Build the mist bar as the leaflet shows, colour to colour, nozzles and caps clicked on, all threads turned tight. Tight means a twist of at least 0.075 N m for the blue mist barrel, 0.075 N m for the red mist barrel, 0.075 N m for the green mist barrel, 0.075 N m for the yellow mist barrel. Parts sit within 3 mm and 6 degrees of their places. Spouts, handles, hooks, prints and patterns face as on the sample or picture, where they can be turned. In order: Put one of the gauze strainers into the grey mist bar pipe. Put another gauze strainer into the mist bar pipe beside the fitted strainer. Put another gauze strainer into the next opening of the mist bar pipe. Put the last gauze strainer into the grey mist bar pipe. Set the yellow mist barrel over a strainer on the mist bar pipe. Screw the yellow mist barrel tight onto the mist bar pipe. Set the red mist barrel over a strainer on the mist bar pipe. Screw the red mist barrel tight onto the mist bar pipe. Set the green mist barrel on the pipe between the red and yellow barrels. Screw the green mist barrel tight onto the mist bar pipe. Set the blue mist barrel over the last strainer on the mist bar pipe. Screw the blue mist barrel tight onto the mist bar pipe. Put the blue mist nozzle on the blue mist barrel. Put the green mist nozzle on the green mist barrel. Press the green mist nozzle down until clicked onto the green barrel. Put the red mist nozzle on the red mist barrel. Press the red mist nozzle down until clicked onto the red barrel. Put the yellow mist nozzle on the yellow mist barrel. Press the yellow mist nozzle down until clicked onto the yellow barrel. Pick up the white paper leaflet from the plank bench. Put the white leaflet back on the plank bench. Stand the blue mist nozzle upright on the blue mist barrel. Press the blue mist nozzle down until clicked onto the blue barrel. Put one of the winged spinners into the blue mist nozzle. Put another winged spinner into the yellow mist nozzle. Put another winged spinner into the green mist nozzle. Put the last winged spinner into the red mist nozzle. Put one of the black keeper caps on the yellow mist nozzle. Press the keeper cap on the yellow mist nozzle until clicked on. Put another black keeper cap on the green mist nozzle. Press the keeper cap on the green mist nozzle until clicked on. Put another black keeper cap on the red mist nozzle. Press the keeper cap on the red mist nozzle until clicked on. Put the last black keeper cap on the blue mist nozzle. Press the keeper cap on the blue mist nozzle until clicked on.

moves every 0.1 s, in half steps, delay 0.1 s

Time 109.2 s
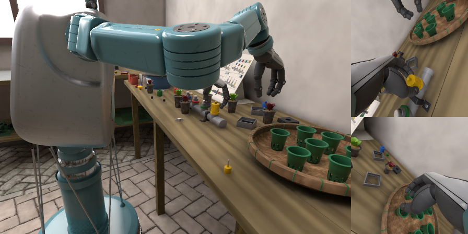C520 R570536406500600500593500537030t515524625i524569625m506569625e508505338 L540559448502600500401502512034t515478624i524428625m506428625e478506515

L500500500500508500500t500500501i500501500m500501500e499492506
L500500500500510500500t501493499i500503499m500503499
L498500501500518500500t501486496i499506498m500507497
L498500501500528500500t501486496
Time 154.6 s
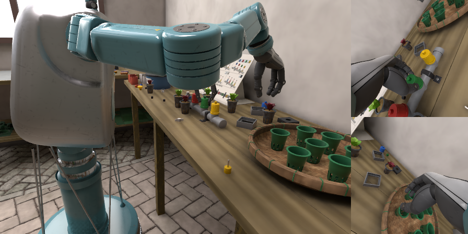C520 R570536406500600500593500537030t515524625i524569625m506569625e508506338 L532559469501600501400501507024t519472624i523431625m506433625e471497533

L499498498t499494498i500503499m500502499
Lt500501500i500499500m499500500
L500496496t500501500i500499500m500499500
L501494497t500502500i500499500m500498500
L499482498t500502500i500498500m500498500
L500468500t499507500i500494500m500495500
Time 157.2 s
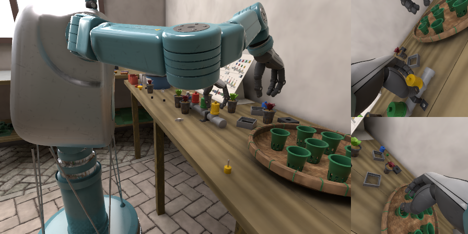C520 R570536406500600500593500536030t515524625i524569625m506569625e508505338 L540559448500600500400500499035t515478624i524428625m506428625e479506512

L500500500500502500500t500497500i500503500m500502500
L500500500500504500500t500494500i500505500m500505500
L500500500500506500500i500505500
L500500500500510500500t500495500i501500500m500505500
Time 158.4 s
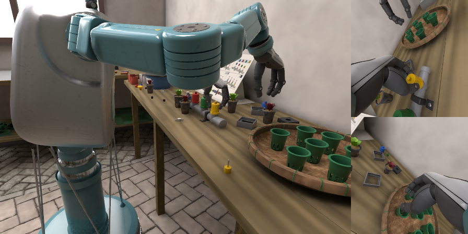C520 R570536406500600500593500537030t515524625i524569625m506569625e508505338 L541559449500600500406500533024t520472624i524431625m505434625e477507518

Lt495486496i499508498m501506498
Lt498495498i500503499m500502499
L500496496t500501500i500499500m500499500
Lt500501500i500499500m500499500
L498492497t500501500i500498500m500498500
L499480498501500502500t500501500i500497500m500498500
L500466504t499506500i500494500m500495500
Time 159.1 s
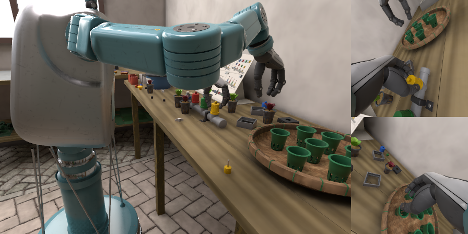C520 R570536406500600500593500536030t515524625i524569625m506569625e508505338 L540558448500600500406500534029t520474624i524429625m505430625e477506518

L497452521500492500500t497510500i500492500m501490500e497466518
L493448545500484500500t497509500i500495500m501492500
L490458573500476500500t497506500m501496500
L485474595500468500500
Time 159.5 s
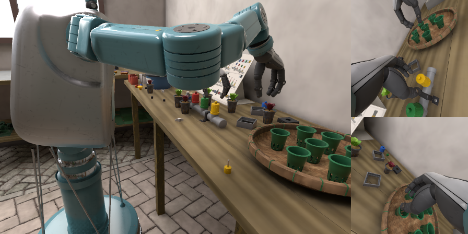C520 R570536406500600500593500537030t515524625i524569625m506569625e508506338 L539547457500600500403500523047t517484624i524422625m506421625e475499525

L482484606500464500500t498501500
L483488608501464502500e464486566
L483490608501466502500e463484561
L483490608501466502500e459490559
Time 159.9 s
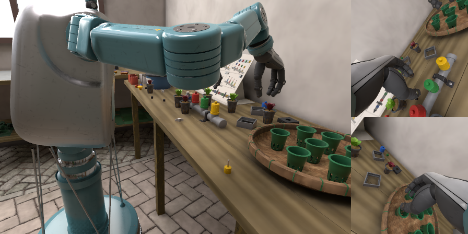C520 R570536406500600500593500537030t515524625i524569625m506569625e508506338 L535544480500600500400500497048t515485624i524422625m506421625e468497540

L483492608501464502500e459494555
L483492608500464500500e457494551
L483494608500466500500e456496547
L483492608501466502500e456494542
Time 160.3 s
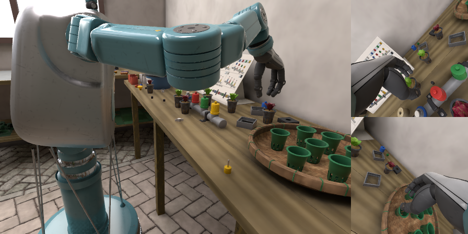C520 R570536406500600500593500537030t515524625i524569625m506569625e508506338 L532543504500600499404500471048t515485624i524422625m506421625e458496551

L482492606501464502500e459496536
L482494606501464502500e458498534
L483496608502466499500e458498531
L483496608502466499500e459498529
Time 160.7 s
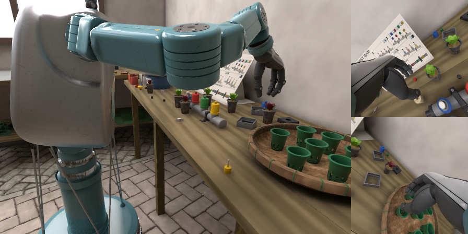C520 R570536406500600500593500537030t515524625i524569625m506569625e508505338 L528541527500600500415500447048t515485624i524422625m506421625e448495559

L483494608500464500500e463498524
L483494608501464502500e470500519
L483494608501466502500e469498518
L483496608502466499500e474498514
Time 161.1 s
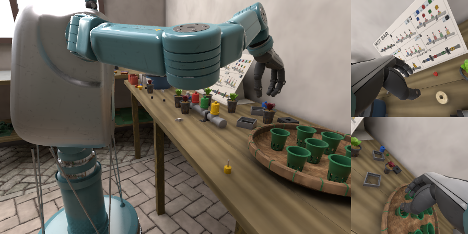C520 R570536406500600500593500537030t515524625i524569625m506569625e508506338 L524540551499600499432499427048t515485624i524422625m506421625e441495564

L482494609502464499500e477498512
L482498609501464502500e484500508
L483498608501466502500e489500505
L484498605502466499500e497500502
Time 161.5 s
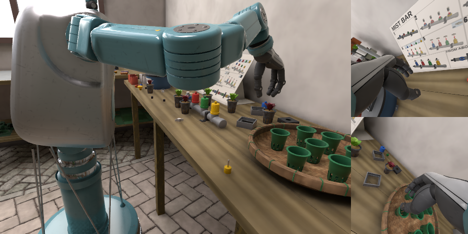C520 R570536406500600500593500537030t515524625i524569625m506569625e508505338 L521539574499600499454499411048t515485624i524422625m506421625e437495566

L483502601502464499500e500500500
L486504590502466499500
L492502555502480499500
L497500518
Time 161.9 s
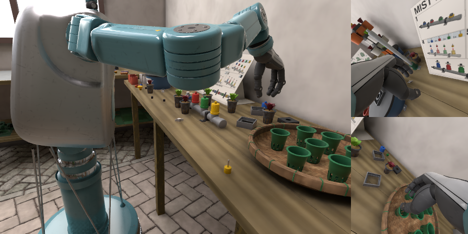C520 R570536406500600500593500537030t515524625i524569625m506569625e508506338 L518540592500600499474499403048t515485624i524422625m506421625e437495566

hold
hold
hold
hold
B501500503
